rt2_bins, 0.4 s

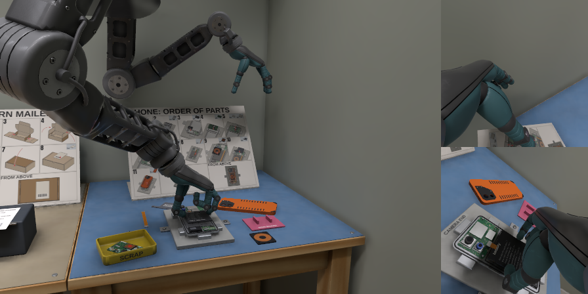R 162 -24 32, 0 0 -100, 100 0 0, 33, tips 15 14 111, 15 80 113, 7 45 63, -10 43 56. L 402 220 328, 0 0 -100, -100 0 0, 96, tips 15 12 123, 21 -106 124, 4 -106 125, -13 -107 122. Base. Camera -23 -805 368, 30 93 -20, 95 -30 1

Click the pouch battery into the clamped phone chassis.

0 128 127 126 128 128 128 208 128 128 128 128 128 128 128 128 128 128 128 128 128 128 128 128 128 128 0 128 128 128 128 128 128 128 128 128 128 128 128 128 128 128
